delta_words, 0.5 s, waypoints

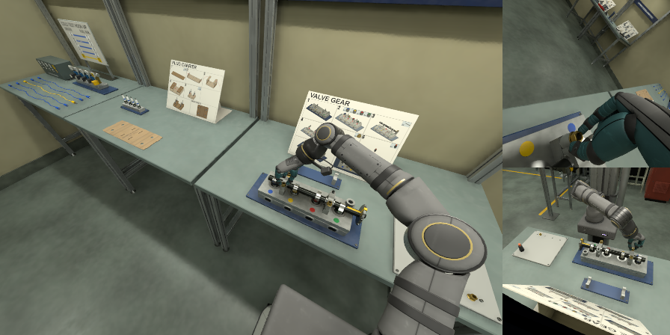R 114 489 413, 0 100 0, -100 0 2, 5, tips 13 26 104, 13 52 106, 5 36 62. Base. Camera 596, 0 71 70, 100 0 0

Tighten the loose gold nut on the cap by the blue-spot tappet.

R down 1 near 1 ccw 4 close 5t501512496i503484495m500500498 B500500500
